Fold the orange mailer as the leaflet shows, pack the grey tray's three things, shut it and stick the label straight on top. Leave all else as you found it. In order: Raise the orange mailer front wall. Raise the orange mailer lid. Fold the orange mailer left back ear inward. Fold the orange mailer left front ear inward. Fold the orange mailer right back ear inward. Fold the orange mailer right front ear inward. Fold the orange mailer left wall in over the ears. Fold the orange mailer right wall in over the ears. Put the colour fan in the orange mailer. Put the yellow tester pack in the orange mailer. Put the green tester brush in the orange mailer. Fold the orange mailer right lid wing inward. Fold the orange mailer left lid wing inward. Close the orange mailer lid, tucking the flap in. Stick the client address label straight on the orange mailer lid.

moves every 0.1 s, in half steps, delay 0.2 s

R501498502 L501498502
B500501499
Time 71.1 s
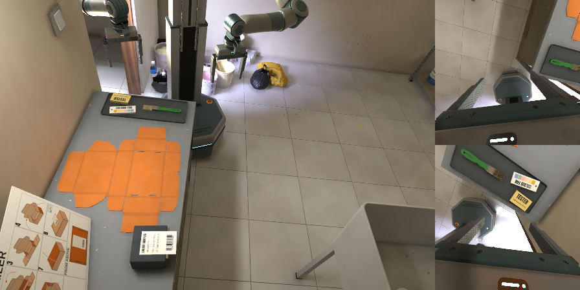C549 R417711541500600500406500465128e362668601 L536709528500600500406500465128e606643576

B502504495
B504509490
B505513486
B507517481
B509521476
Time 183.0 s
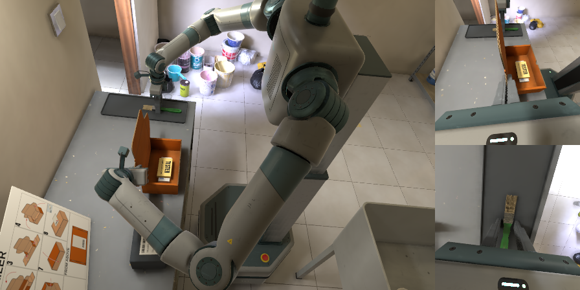C549 R458751510500600500503500600038e517660567 L457717399506571571599490502002e523668302

hold
hold
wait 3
R500490500
R500478500
R500460500
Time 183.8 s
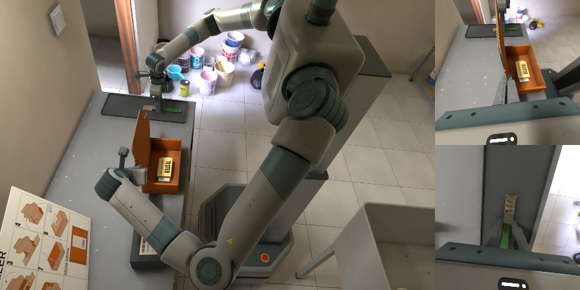C549 R458751510500600500503500600025e517660567 L457717399506571571599490502002e523668302

R502442499
R502444499
R502462499
hold
hold
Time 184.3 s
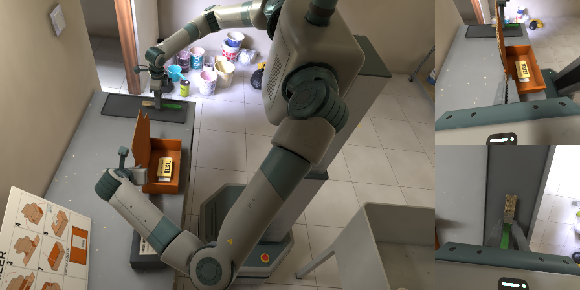C549 R458742510500600500503500600025e517657569 L457717399506571571599490502002e523668302

hold
R515490479500474500500
R530480457500448500500
R538472440500430500500e479490491
R542470438500424500500e474488488
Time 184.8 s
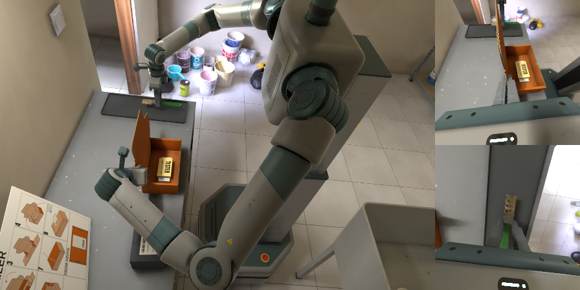C549 R459740510500600500500500600025e517656569 L457717399506571571599489502002e523668302

R542470438499424498500
R542472438499424498500
R541472436499424498500
R540472432500424500500
R539474426500424500500
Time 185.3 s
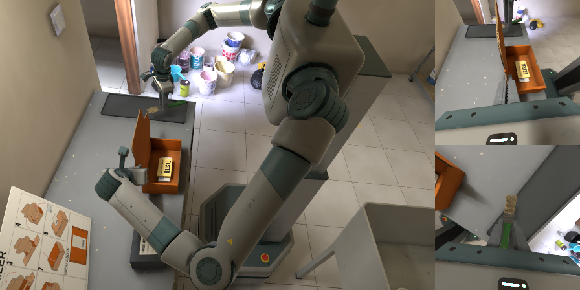C549 R467734497500600500447500585025e512654567 L457717399506571571599490502002e523669302

R537474418499424498500
R531478403499424498500
R527480390499426498500
R518486371500430500500e424512398
R511490361500434500500e421512380
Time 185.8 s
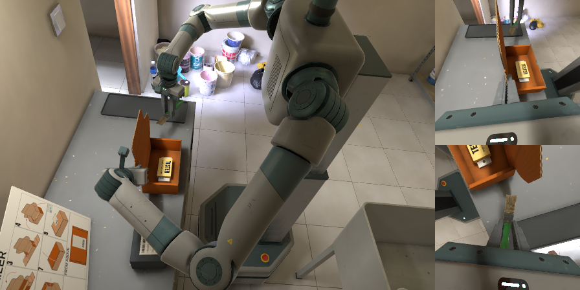C549 R475729480500600500409500542025e504655559 L457717399506571571599490502002e523669302

R505494352500440500500e424510367
R504496350500442500500
R502498349498444501500
R503500351498446501500
R501508359498448501500
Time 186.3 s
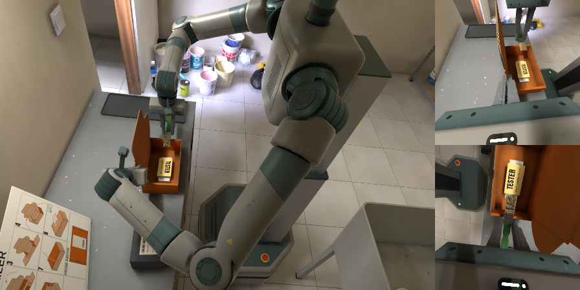C549 R477727450500600501400501493025e487657533 L457717399506570571599489502002e523668302

R503524377498454501500
R502554419499470502500
R503578462499486502500
R502576491
R503558503
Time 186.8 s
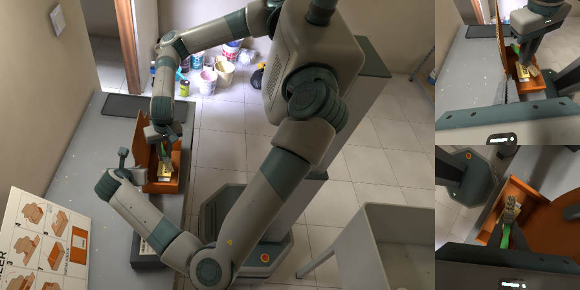C549 R477732421501600501409501458025e480659505 L457717399506570571599489502002e523668302

R501530504
R501514502500500500513
hold
R502500501
hold
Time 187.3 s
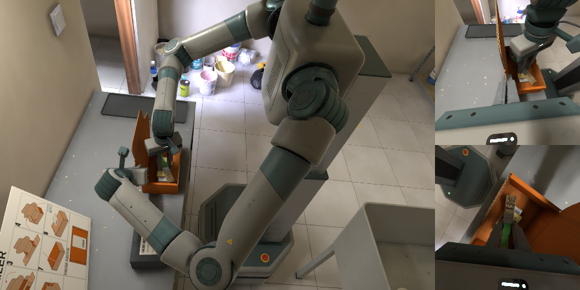C549 R477743419500600500410500456038e483664503 L457717399506570571599490502002e523668302

hold
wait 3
R501498504
R502498506
hold
hold
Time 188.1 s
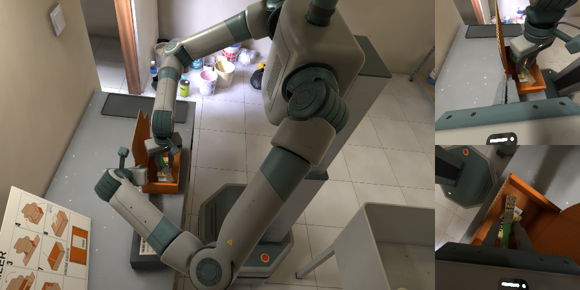C549 R477743420500600500410500456038e483664503 L457717399506570571599490502002e523668302

hold
R502460501 L502502499
R502422506498500501497 L502504499
R498402523489504499500
R499410552483510496496
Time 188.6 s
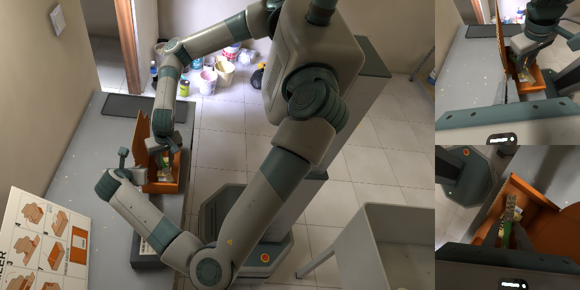C549 R477740420500600500410500456036e483664504 L457717399506570571599489502002e523668302

R495434586469518493500
R496454613460524490496
R492466630454526489500e589486717 L505504503498500507500
R491468633452526490495e609476713 L509504502499500511500
R489468631450528490500 L512504499500500515500
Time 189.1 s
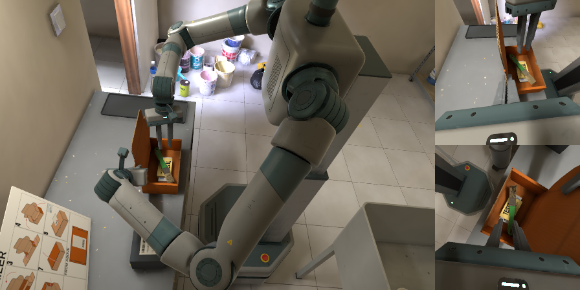C549 R476724435502598481406496467027e485658527 L457717399506570571599489502002e523668303

R483468626449528488495 L512504499500500516500
R464470617448528489500 L512504499500500516500
R437472601448528489500 L510504499500500515500
R411480571459524492500 L508504500499500511500
R394488538474516496500
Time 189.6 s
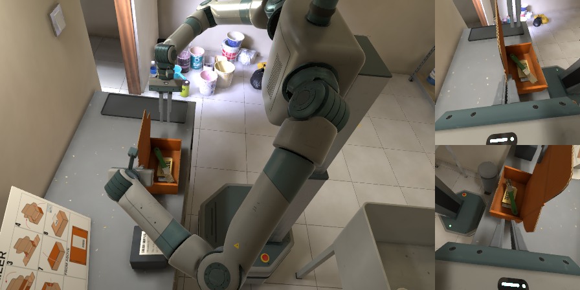C549 R471718462502584446401495488017e511652568 L459717399498571571600500502002e528669300

R395494502
R407498477
R443498447
R482502432
R522502449e483508482
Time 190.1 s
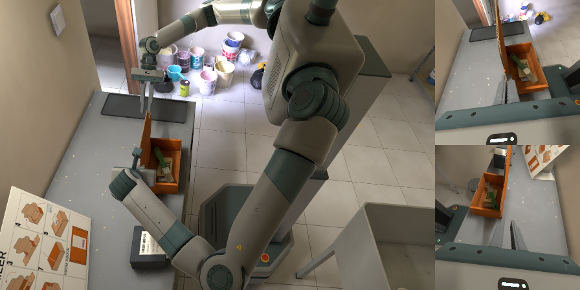C549 R450716467499574433400497498017e514651570 L460717399496571570600503502002e529669299

R546500480e508498508
R555500496
R551500491500500500510
R539500475
R530500463500500500521 L499504498500498500500
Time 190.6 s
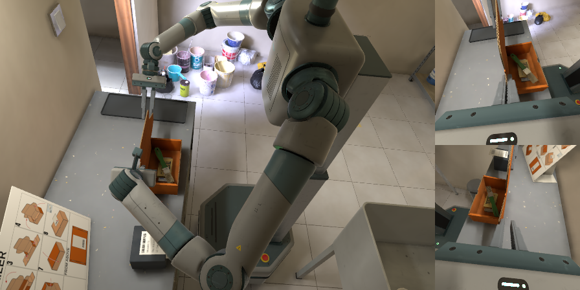C549 R455716460498575434400496498017e511653567 L460717399496571571600504502002e529669299

R523500453
R519500447498500499510
R515500445
R511500446
R502498452500500500500
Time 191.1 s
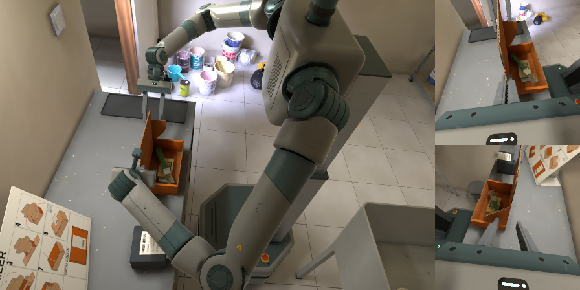C549 R461716452499575433400496498049e511655566 L460717399497571571600503501002e529669299

R495498456500500500488
R491498465
R491498473500500500485
R494498485
R497498490499500502488
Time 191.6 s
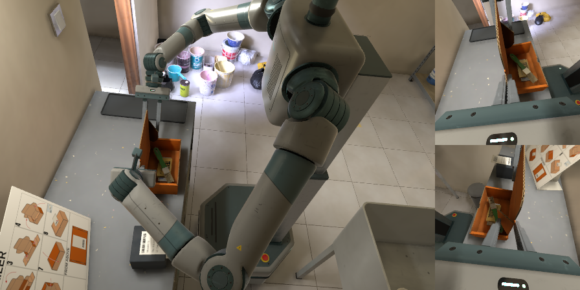C549 R461717442499575433400497498027e506658559 L460717399496571571600503503002e529669298

R499498496
R501498498500500500493
R502496499500500500493
R502496501500500500517
R507496504
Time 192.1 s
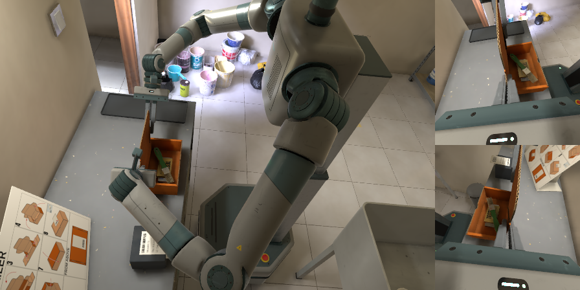C549 R460717441499575433400497498007e505659558 L460717399496571571600504502002e529669298

R512498513500502500518
R516496529
R516494545500500500504
R511488559
R508482564
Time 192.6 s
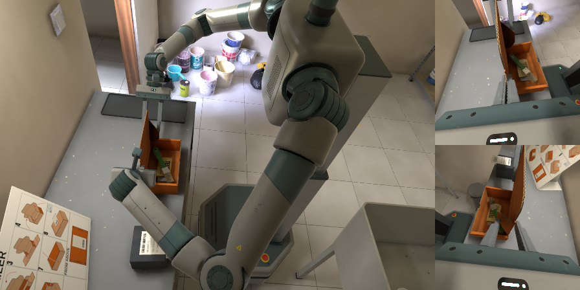C549 R462716444499575433400497498046e507658560 L460717399496571571600503502002e529669298

R504486548
hold
R503496505
hold
hold
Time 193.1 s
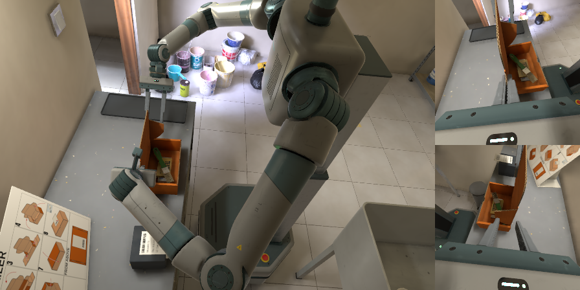C549 R463714454499574433400497498046e512654567 L460717399496571570600504502002e529669298

hold
hold
R501500498
hold
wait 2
R498462507523500500500e460462488
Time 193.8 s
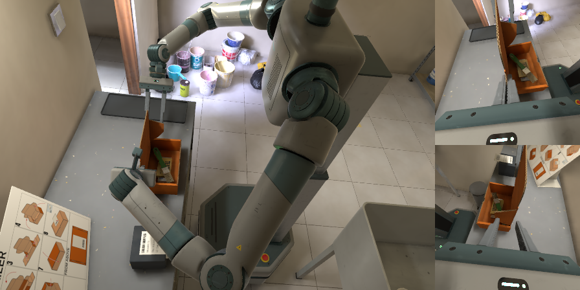C549 R463714454499575433400497498046e512654567 L460717399496571570600504502002e529669299

R492424510548502500503
R487398499565504502500
R487400481569504503497
R487416452565502504500
R492436428557502504497
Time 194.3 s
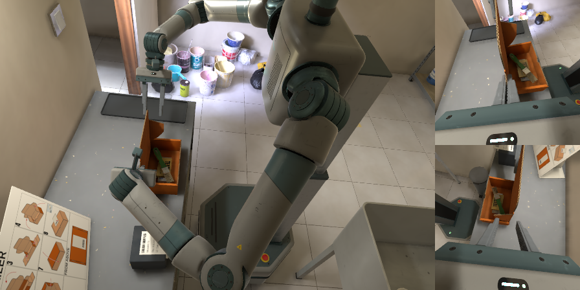C549 R462702454499589455400497498049e502645563 L460717399496571570600504502002e529669299

R497462408546502502500
R502482398537502501497
R504492396531500500500
R503496402527500501480
R503498431517500502500
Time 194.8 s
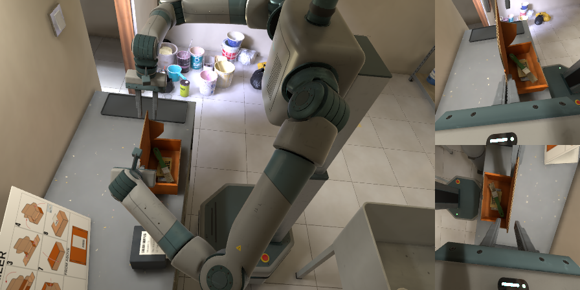C549 R460692437497599490400497498040e476634531 L460717399496571571600503502002e529669299

R504498466509500502494
hold
R503498503501500502486
hold
R502498501500500500500
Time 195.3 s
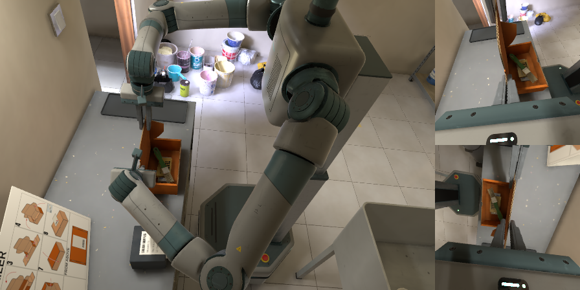C549 R460692425497600500400497498003e469631509 L460717399496571571600504502002e529669299

R502500501
R502502501
hold
hold
L501500502500500500514
L502498493
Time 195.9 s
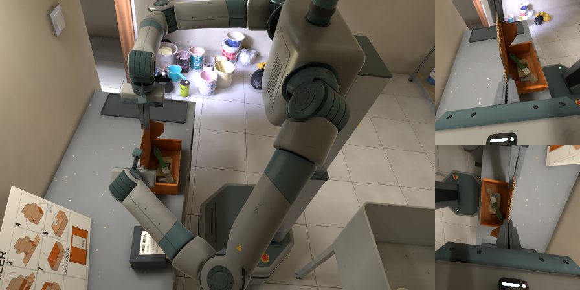C549 R460692425496600500400496498002e469631509 L460717399496571571600504502002e529669298

L503492456498500501500
L506492412494500500500
L508492380492500500500
L505492375492500500500
L479492404
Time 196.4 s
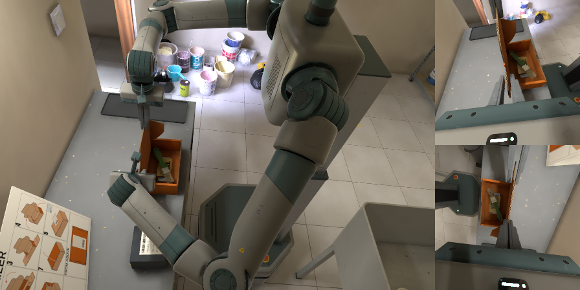C549 R460692425496600500400496498002e469631510 L460717392496572570600504502016e532666295

L455496446
L440498493
L445500527
L465500555
L487502568
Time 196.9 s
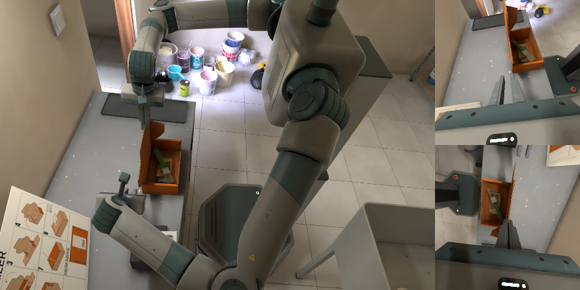C549 R460692425496600500400496498002e470631510 L454716374496574567600504502016e533661291

L500500554
hold
L503498510
hold
hold
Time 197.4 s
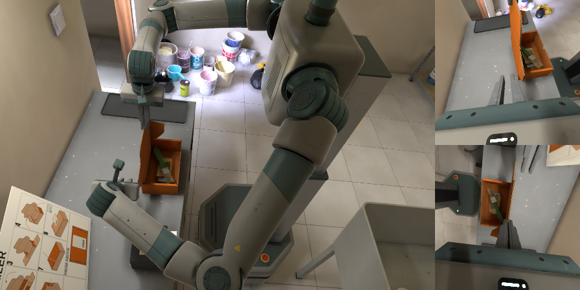C549 R460692425496600500400496498002e469631509 L450717384496574567600504502016e527664297

hold
hold
L503496503
L505496503
hold
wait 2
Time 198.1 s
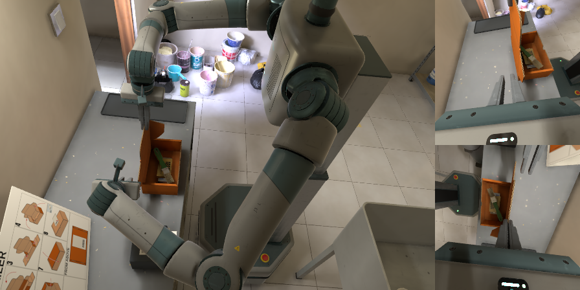C549 R460692425496600500400496498002e470631510 L450716385496574567600504502016e527664297

L524498498e511492487
L546498494
L556500500
L552498511500500500510
L538498527
L529500540500500500518
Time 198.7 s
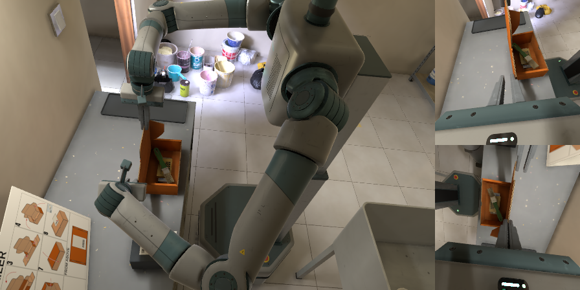C549 R460692425496600500400496498002e469631510 L456716384496574567600504502016e531663293

L521500550
L517500556500500500511
L513498557
L508498554
L498498548
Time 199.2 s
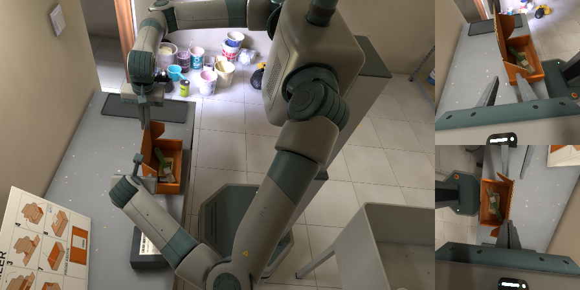C549 R461692425497600500400497497002e470631510 L462717391495574567600504502050e532665294

L493498545500500500487
L489498536
L491496527500500500489
L494498518
R502502501500500500520 L495498512500500500488
